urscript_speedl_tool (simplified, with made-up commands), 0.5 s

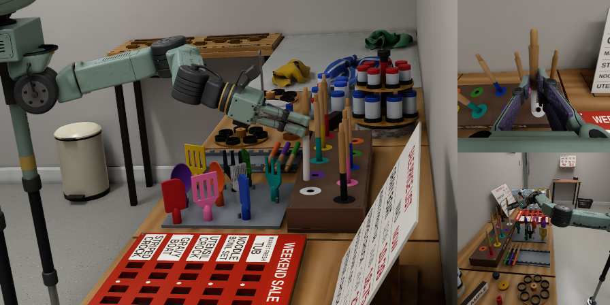R 112 449 1533, 91 37 -17, -21 6 -98, 13. Base. Camera 655, -3 31 95, 100 8 0

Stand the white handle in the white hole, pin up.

speedl(in_tool([-0.013, 0.012, 0.008, -0.03, 0.05, -0.09]), a=5)
rq_move(255)
set_base([0.000, 0.000, 0.000])
